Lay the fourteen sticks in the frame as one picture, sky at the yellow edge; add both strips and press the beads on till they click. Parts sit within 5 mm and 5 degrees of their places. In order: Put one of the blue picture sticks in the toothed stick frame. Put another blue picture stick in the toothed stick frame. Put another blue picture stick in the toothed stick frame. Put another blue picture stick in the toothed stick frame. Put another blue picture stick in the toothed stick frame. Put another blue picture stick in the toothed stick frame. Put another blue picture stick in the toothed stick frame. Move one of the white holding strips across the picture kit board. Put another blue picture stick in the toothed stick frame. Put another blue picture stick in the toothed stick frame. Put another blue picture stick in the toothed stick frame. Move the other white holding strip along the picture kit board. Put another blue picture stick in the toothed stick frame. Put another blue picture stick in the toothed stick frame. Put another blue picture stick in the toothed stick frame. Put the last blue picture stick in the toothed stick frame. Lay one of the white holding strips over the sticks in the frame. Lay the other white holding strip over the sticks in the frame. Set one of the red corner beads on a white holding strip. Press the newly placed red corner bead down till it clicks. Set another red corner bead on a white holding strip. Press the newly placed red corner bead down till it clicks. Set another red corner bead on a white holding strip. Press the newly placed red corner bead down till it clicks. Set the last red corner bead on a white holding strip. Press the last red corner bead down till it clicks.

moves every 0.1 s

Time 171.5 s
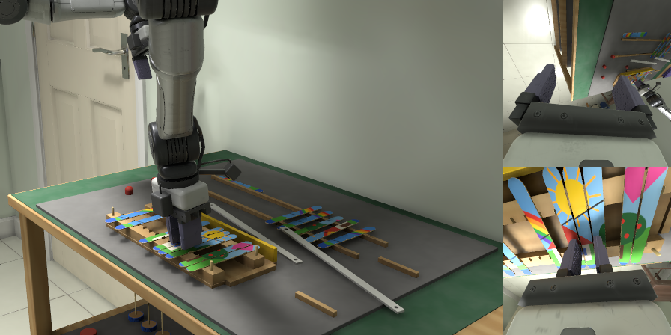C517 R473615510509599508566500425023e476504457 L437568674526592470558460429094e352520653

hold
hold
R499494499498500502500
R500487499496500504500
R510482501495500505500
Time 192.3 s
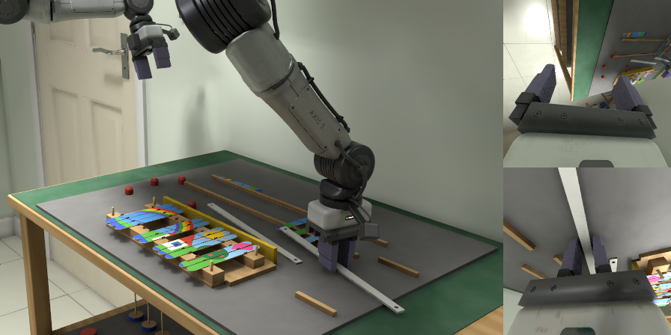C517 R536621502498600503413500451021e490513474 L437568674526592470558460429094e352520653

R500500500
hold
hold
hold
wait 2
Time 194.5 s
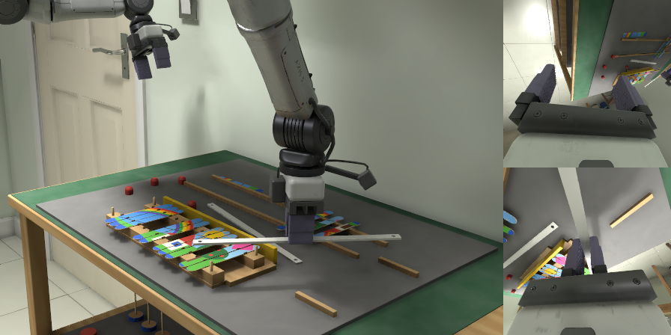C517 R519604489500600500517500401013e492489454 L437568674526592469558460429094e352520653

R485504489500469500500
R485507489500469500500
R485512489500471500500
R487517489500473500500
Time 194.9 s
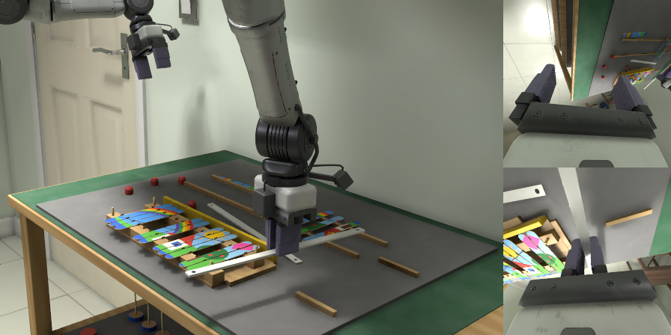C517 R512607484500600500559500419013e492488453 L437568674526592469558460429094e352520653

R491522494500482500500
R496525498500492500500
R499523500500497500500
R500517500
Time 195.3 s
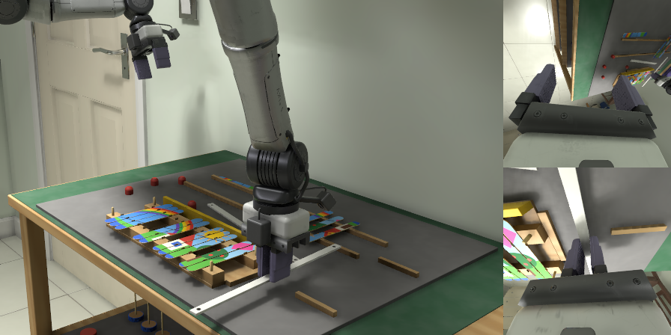C517 R510616482500600500572500430013e491496457 L437568674526592470558460429094e352520653

R500511499
R500508499
R500506500
R500504500
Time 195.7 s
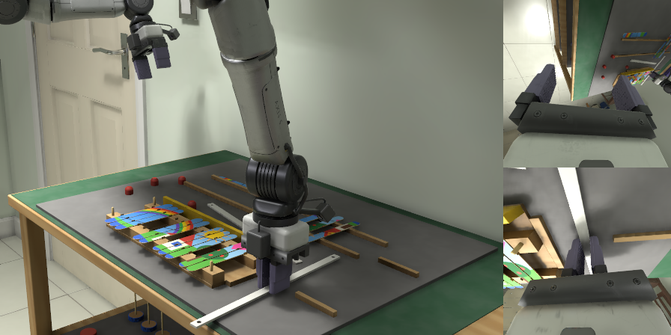C517 R510621482500600500572500431013e490499459 L437568674526592470558460429094e352520653

hold
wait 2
R500500500500500500507
hold
hold
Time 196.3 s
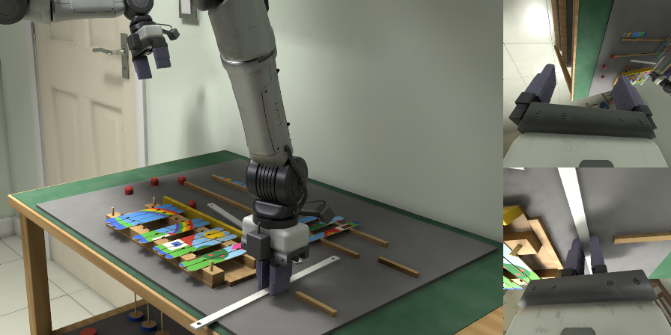C517 R510622482500600500572500431015e490499460 L437568674526592470558460429094e352520653

hold
hold
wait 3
R500493500
R500485501
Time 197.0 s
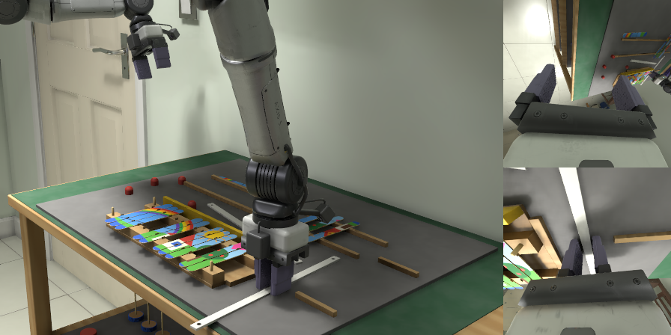C517 R509621482500600500572500431020e490498459 L437568674526592470558460429094e352520653

R502476501e506479488
R503470506500501500513
R510471520
R515477535500501500500
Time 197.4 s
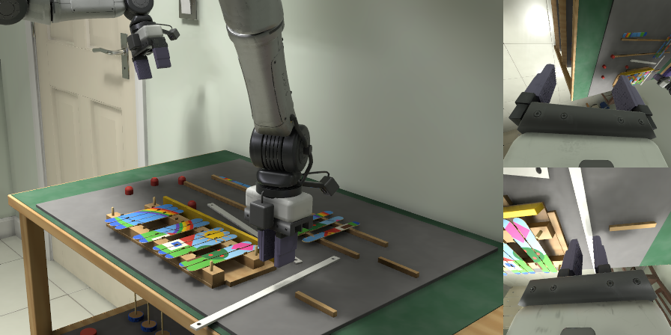C517 R511611484500600500572500430020e493490455 L437568674526592469558460429094e352521653

R520485546500502500500
R521491548500503500500
R522494548
R522495548500502500500
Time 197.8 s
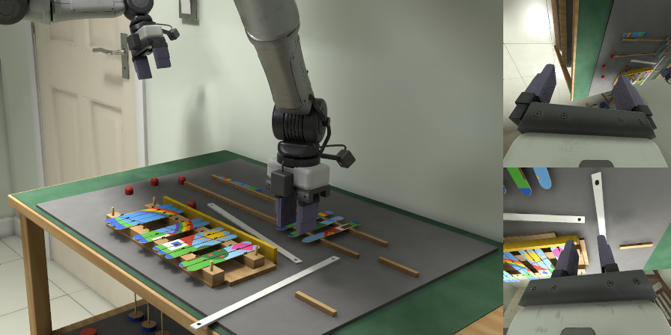C517 R520604506500600500569500428033e497495460 L437568674526592470558460429094e352521653

R522496548500503500500
R521497546
R518500541500502500500
R515503533
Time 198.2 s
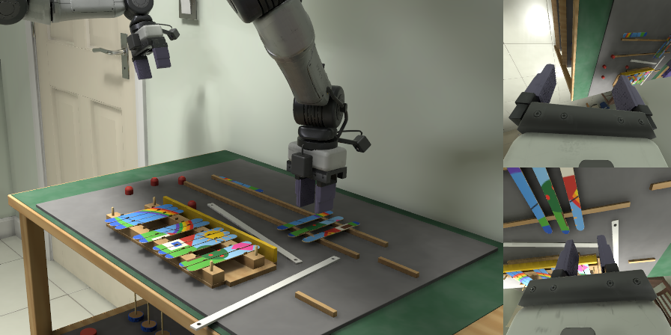C517 R529603525500600500567500426033e501504470 L437568674526592470558460429094e352521653

R509508520
R504512509
R500511502
R500508500
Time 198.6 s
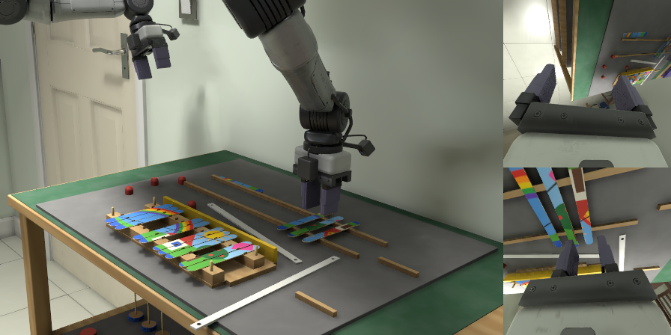C517 R532607531500600499566500425033e502508476 L437568674526592470558460429094e352521653

hold
hold
hold
R505506504500501500491
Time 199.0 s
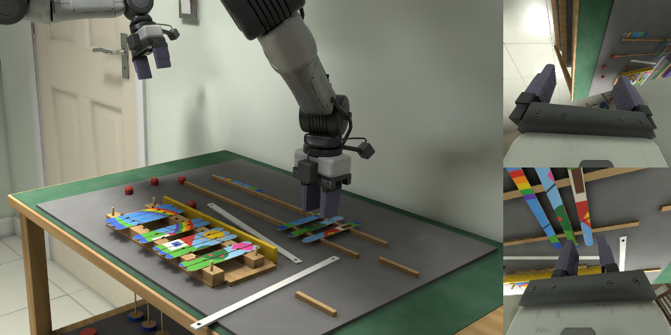C517 R532608531500600500566500425033e502509477 L437568674526592470558460429094e352521653

R510512509
R515517514501501500500
R516520513
R511519509500501500500e505510523
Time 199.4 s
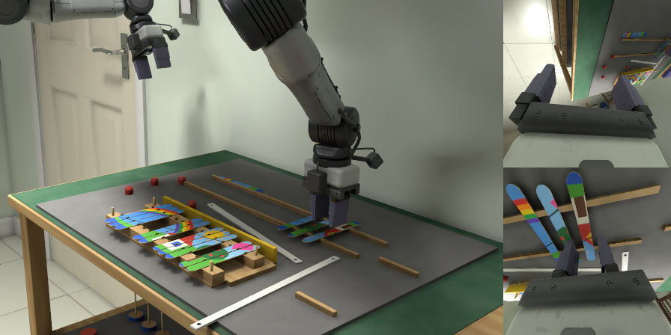C517 R537615535500600500565501424033e503514485 L437568674526592470558460429094e352521653

R505515504
R501510501
R500507500
hold
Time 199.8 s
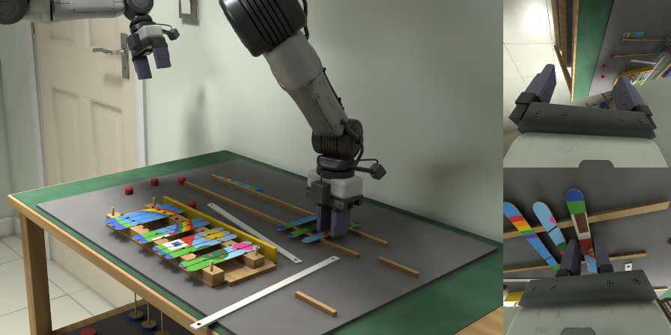C517 R539620537500600500565500424024e504516491 L437568674526592470558460429094e352520653

R500501500
R500500500500500500490
hold
hold
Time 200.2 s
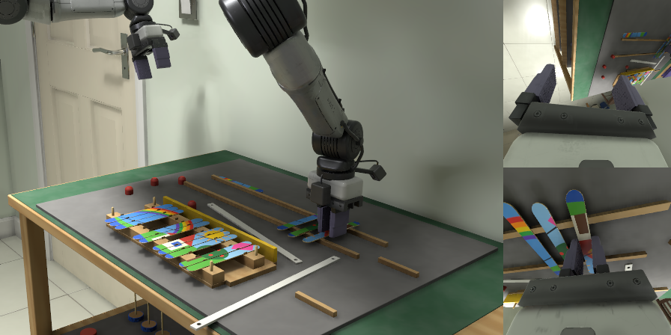C517 R539620537500600500565500424017e504516491 L437568674526592470558460429094e352520653

hold
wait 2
R500493500
R500484500
R499473499500499500500
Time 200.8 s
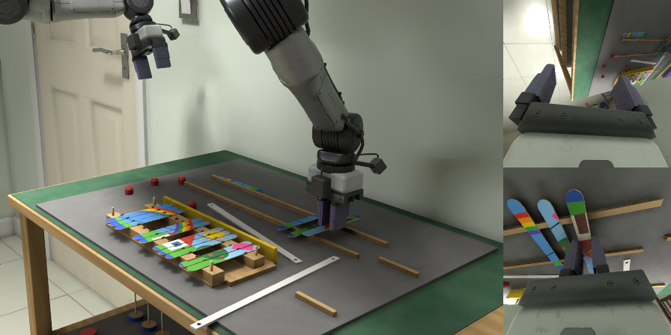C517 R539616537500600500565500424017e504515488 L437568674526592469558460429094e352520653

R496467499500495500500
R488472497500484500500
R479481495500472500500
R472489493500464500500
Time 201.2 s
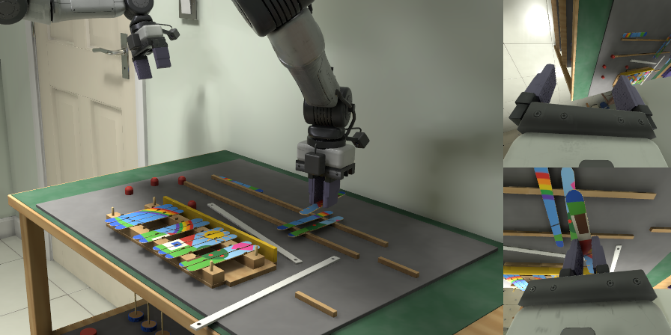C517 R532605535500600500584500446017e505508479 L437568674526592469558460429094e352520653

R470494493500461500500
R469498493500459500500
R469499493500459500500
R469500493500460501500
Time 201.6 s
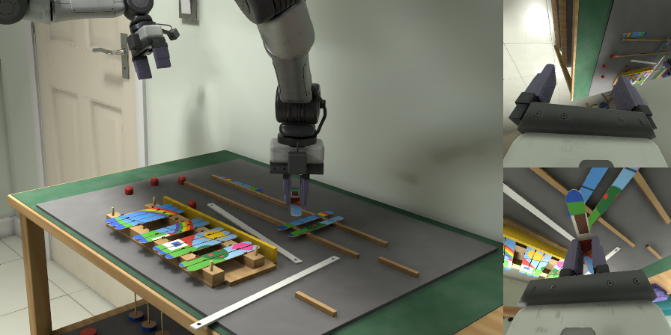C517 R519604532500600500600500504017e505503473 L437568674526592469558460429094e352520653

R469500493500460501500e504492495
R469500493500459500500
R469500492500459500500
R469500493500460500500
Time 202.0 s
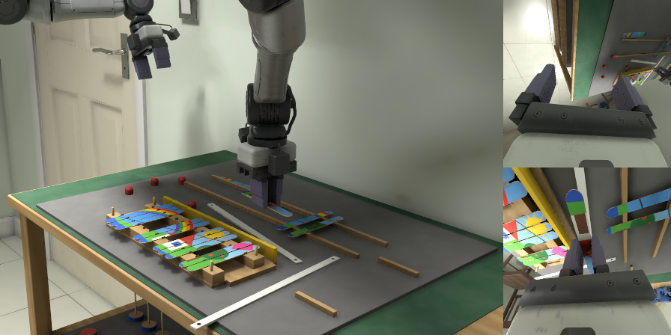C517 R507604529500600500584500555017e505500471 L437568674526592469558460429094e352520653

R469500493500460500500
R469500493500459500500
R469500492499459500500
R470500493499460500500
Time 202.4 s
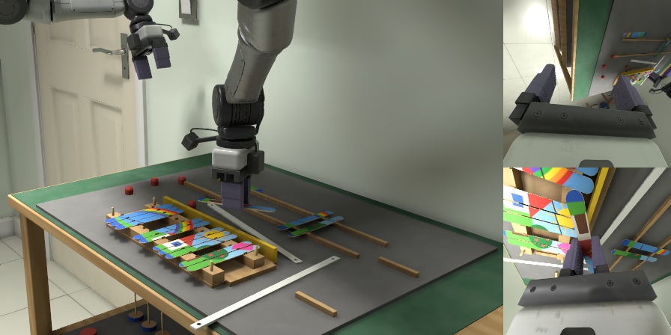C517 R492604526500600500530500596017e505499470 L437568674526592469558460429094e352520653

R470501493500460501500
R469501493500460501500
R469502493500460500500
R469503494500460500500e503505508
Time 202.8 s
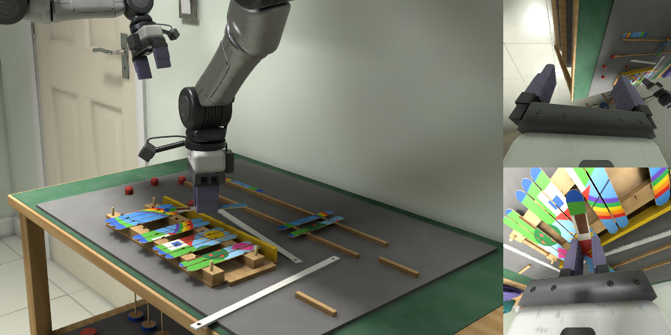C517 R479604523500600500470500595017e505500471 L437568674526592469558460429094e352520653

R471506494500462500500e503508511
R478510495500470500500
R484514496500480500500
R492515498500490500500
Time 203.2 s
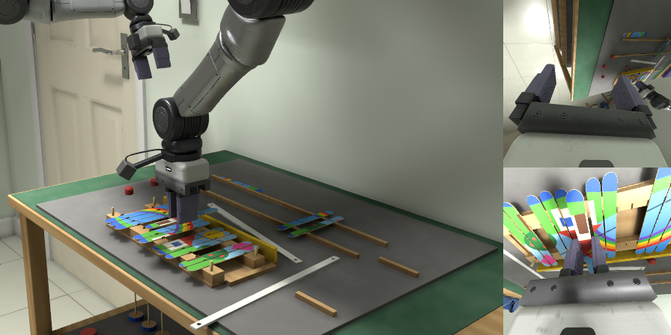C517 R470609521501600500435500576017e506504475 L437568674526592470558460429094e352520653

R498513500
R500510499
R500507500500500500500
R500504500
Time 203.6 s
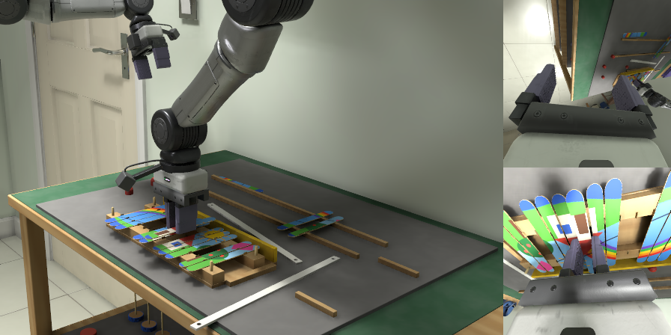C517 R470613521501600500434500575017e505507478 L437568674526592470558460429094e352520653

hold
hold
hold
R500502500
R500504500
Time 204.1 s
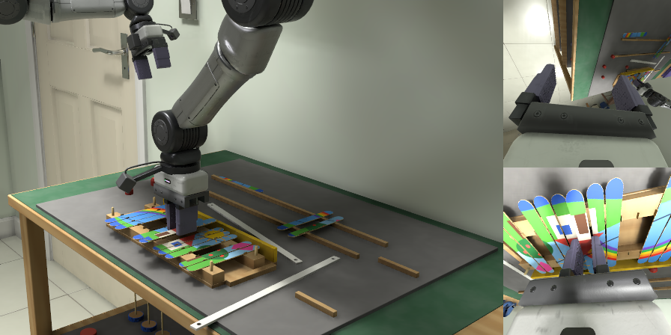C517 R470614521501600500434500575017e505507478 L437568674526592470558460429094e352520653

R500505500
R500504500
R500503501
R500503501
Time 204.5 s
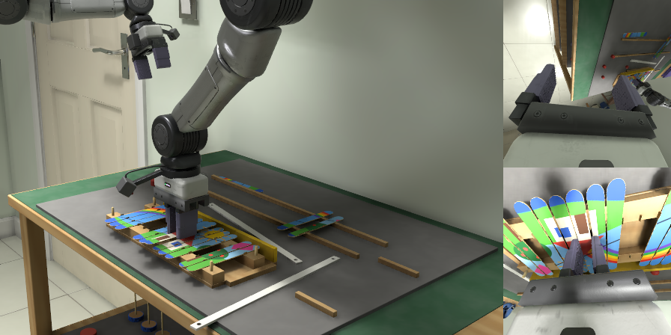C517 R470616521501600500434500575017e504508479 L437568674526592470558460429094e352520653

hold
hold
R500500500500500500506
hold
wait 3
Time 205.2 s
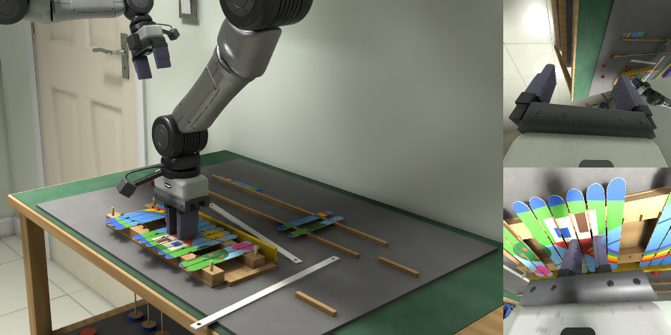C517 R470616521501600500434500575023e504508479 L437568674526592470558460429094e352520653

hold
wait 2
R500493500
R501485501
R510481505
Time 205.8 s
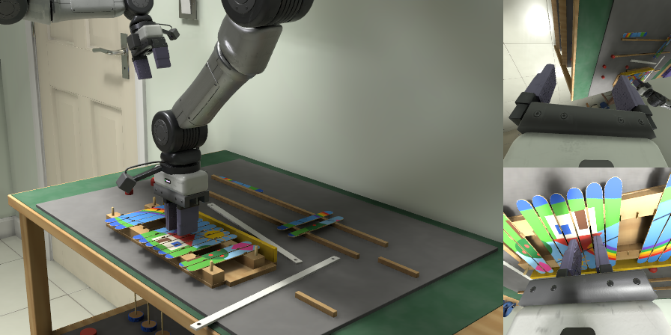C517 R470614521500600500434500575023e505507478 L437568674526592470558460429094e352520653

R521480511500500500511
R534484519
R542490523
R546494526
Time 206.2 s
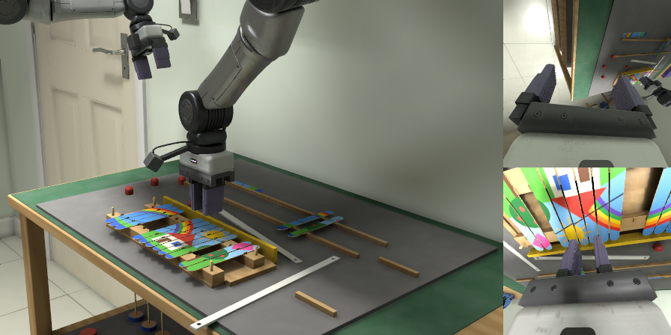C517 R483606528501600500434500575023e512501479 L437568674526592470558460429094e352520653

R547496527
R548496527
R547496527
R548496526
